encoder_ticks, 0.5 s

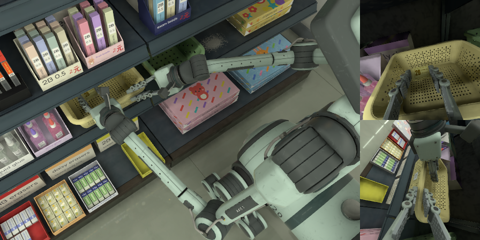R joints 48 -1 -71 79 -155 45 -29, 597 279 380, 49 65 -58, 76 0 65, 15. L joints 5 18 13 95 -147 38 -17, 680 396 369, 92 0 -39, 0 -100 1, 48. Torso joints 86. Camera 32 557 1271, 39 -33 -86, -59 -80 4
2591,2040,1242,2941,289,2557,1717,15,2106,2257,2193,3131,380,2484,1858,48,86

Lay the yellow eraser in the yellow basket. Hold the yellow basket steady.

2591,2040,1242,2941,289,2557,1718,0,2178,2265,2170,3084,318,2624,1905,39,86
